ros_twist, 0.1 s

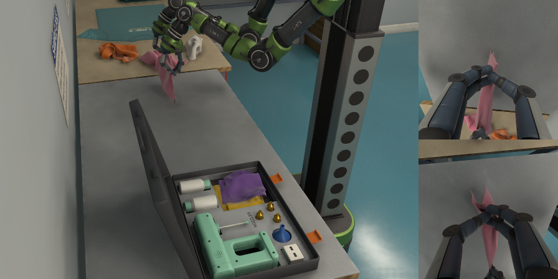R 573 -359 157, -2 0 -100, -100 -7 2, 0, tips 0 -4 141, 12 6 144, -12 -1 144. L 561 -158 158, -2 0 -100, 100 7 -2, 0, tips 0 7 142, 12 -1 145, -12 0 144. Base. Camera 757 1422 884, -18 -81 -56, -98 21 0

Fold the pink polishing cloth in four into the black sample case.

right_twist: {linear: {x: 0.000, y: 0.000, z: 0.000}, angular: {x: 0.00, y: 0.00, z: 0.00}}
right_gripper: {position: 0.000}
right_thumb: {thumb_x: 0.000, thumb_y: 0.000, thumb_z: 0.000}
right_index: {index_x: 0.000, index_y: 0.000, index_z: 0.000}
right_middle: {middle_x: 0.000, middle_y: 0.000, middle_z: 0.000}
left_twist: {linear: {x: 0.000, y: 0.000, z: 0.000}, angular: {x: 0.00, y: 0.00, z: 0.00}}
left_gripper: {position: 0.000}
left_thumb: {thumb_x: 0.000, thumb_y: 0.000, thumb_z: 0.000}
left_index: {index_x: 0.000, index_y: 0.000, index_z: 0.000}
left_middle: {middle_x: 0.000, middle_y: 0.000, middle_z: 0.000}
cmd_vel: {linear: {x: 0.000, y: 0.000}, angular: {z: 0.00}}
